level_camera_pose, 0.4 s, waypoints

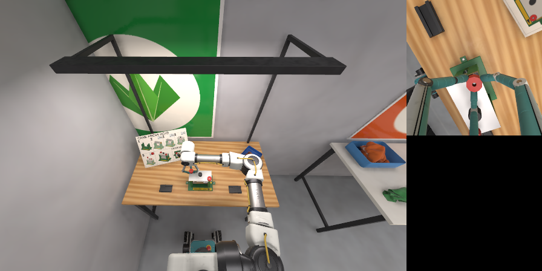R -94 956 473, 0 100 0, 81 0 59, 27, tips 0 -20 199, 18 10 198, -17 9 199. Base. Camera 1118, 0 75 66, 100 0 0
R476739368500600500581500559027t500500500i500500500m500500500 B500500500

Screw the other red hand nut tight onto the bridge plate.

R477740368500600500599500516030t500498500i501500500m499500500
